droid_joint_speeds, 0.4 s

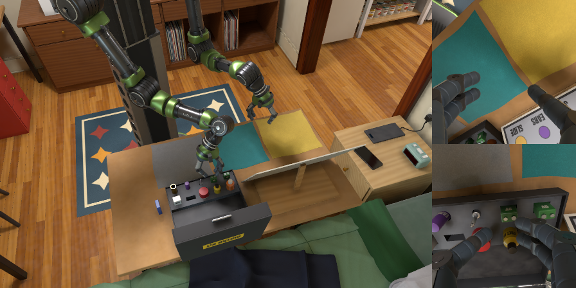R joints -24 22 68 -35 -111 -46, 580 -86 90, 17 -6 -98, 38 93 1, 29, tips 0 -23 146, 12 22 147, -12 23 147. L joints -3 1 108 -19 -73 -152, 541 232 163, 0 0 -100, 90 43 0, 59, tips 0 39 146, 12 -38 147, -12 -37 146. Torso joints 744. Base. Camera 1204 -511 1198, -51 38 -77, 63 78 -4

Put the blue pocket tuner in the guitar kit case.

[0.14, -0.23, 0.45, -0.16, 0.19, -0.72, 0.77, 0.000, 0.000, 0.000, 0.000, 0.000, 0.000, 0.000, 0.000, 0.000, 0.00, 0.00, 0.00, 0.00, 0.00, 0.00, 0.53, 0.000, 0.000, 0.000, 0.000, 0.000, 0.000, 0.000, 0.000, 0.000, 0.000, 0.000, 0.000, 0.000]
